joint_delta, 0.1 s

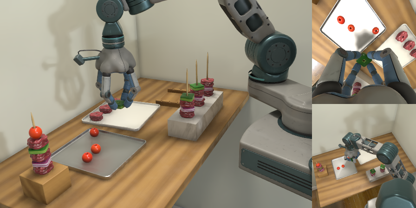R joints 18 -71 29 82 1 69 123, 485 297 129, 1 0 -100, 32 -95 0, 33, tips 0 -26 157, 26 0 157, 0 26 157, -26 0 157. Torso joints 510. Base. Camera -252 828 507, 68 -62 -40, -69 -72 -5

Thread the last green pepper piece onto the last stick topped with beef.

R552472423562496521495485t500504499i494500498m500495498r506500498 B500500500
